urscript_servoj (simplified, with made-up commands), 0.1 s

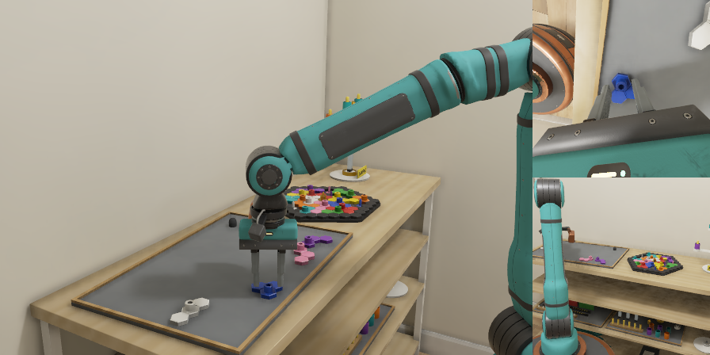R joints -13 0 116 0 64 93, 607 130 44, 0 0 -100, 98 18 0, 36. Camera 433 1058 511, 18 -95 -26, -98 -19 0
servoj([-0.2349, 0.0064, 2.0268, -0.0043, 1.1101, 1.6281])
rq_move(172)

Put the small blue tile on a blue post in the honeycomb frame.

servoj([-0.2341, 0.0131, 2.0397, -0.0045, 1.0890, 1.6276])
